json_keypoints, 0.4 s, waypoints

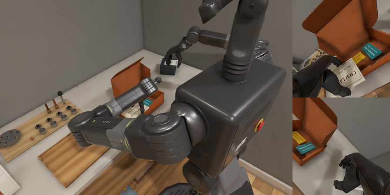R 503 -345 1016, -1 -2 -100, 94 35 -2, 47, tips 15 16 124, 21 77 126, 4 78 126, -12 79 122, -27 81 109. L 425 19 940, -1 0 -100, -99 -15 1, 79, tips 15 -1 125, 24 -94 126, 6 -95 125, -10 -42 56, -22 -42 51. Base. Camera -191 443 1639, 59 -48 -64, -66 -75 -5
{"right": {"points": [504.7, -343.1, 1135.9, 471.8, -357.0, 1016.5, 534.6, -333.9, 1015.3], "thumb": [15.4, 15.8, 124.5], "index": [20.8, 77.3, 125.8], "middle": [4.0, 78.2, 125.5], "ring": [-12.3, 78.5, 121.5], "little": [-27.2, 80.7, 109.4]}, "left": {"points": [425.4, 18.9, 1059.5, 375.6, 11.4, 939.9, 473.6, 26.1, 939.2], "thumb": [15.1, -0.6, 125.3], "index": [23.7, -94.5, 126.1], "middle": [6.5, -94.8, 125.2], "ring": [-10.5, -42.5, 55.9], "little": [-22.3, -42.1, 50.9]}, "base": [0.0, 0.0, 0.000]}

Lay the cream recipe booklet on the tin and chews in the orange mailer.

{"right": {"points": [504.5, -343.2, 1136.1, 471.7, -357.2, 1016.7, 534.7, -333.9, 1015.5], "thumb": [15.5, 15.5, 124.5], "index": [20.7, 77.4, 125.8], "middle": [4.0, 78.1, 126.0], "ring": [-12.3, 78.3, 121.5], "little": [-27.2, 80.6, 109.4]}, "left": {"points": [455.3, -70.1, 1054.5, 412.8, -76.5, 934.7, 496.2, -63.3, 934.2], "thumb": [15.1, -15.6, 125.3], "index": [22.7, -84.5, 126.1], "middle": [7.5, -87.8, 125.2], "ring": [-10.7, -42.7, 55.8], "little": [-21.8, -42.1, 50.7]}, "base": [-0.1, -0.2, 0.000]}
